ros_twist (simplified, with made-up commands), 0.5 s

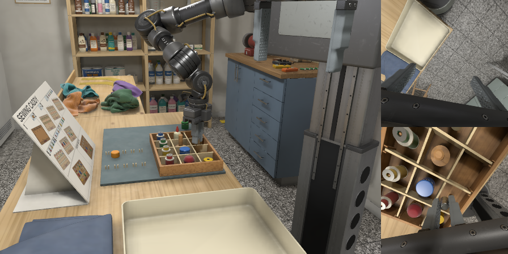R 266 -310 80, 0 0 -100, -96 -29 0, 17. L 538 245 446, 0 0 -100, 0 100 0, 110. Base. Camera 928 524 505, -57 -75 -34, -80 60 1

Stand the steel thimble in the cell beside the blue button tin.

right_twist: {linear: {x: -0.023, y: 0.017, z: -0.021}, angular: {x: 0.01, y: 0.01, z: 0.03}}
right_gripper: {position: 0.000}
left_twist: {linear: {x: 0.000, y: 0.000, z: 0.000}, angular: {x: 0.00, y: 0.00, z: 0.00}}
left_gripper: {position: 0.110}
cmd_vel: {linear: {x: 0.000, y: 0.000}, angular: {z: 0.000}}
